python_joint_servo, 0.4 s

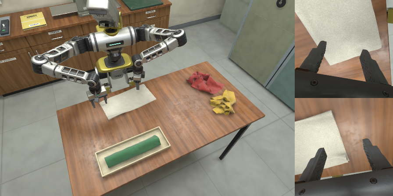R joints 107 49 -113 116 -84 76 57, 394 -192 925, 0 0 -100, 13 -99 0, 67. L joints 109 32 -113 128 -84 71 -22, 309 92 923, 0 0 -100, -91 41 0, 62. Torso joints 392. Base. Camera 1185 -157 1845, -61 22 -76, 33 94 1
right.servo_j([1.867, 0.854, -1.970, 2.021, -1.471, 1.334, 0.989])
right.gripper.move(0.067)
left.servo_j([1.911, 0.559, -1.967, 2.241, -1.468, 1.232, -0.388])
left.gripper.move(0.062)
torso.move(0.392)
base.move(0.000, 0.000, 0.000)

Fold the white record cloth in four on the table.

right.servo_j([1.845, 0.813, -1.962, 1.955, -1.466, 1.329, 0.950])
right.gripper.move(0.057)
left.servo_j([1.879, 0.427, -1.924, 2.181, -1.461, 1.234, -0.450])
left.gripper.move(0.058)
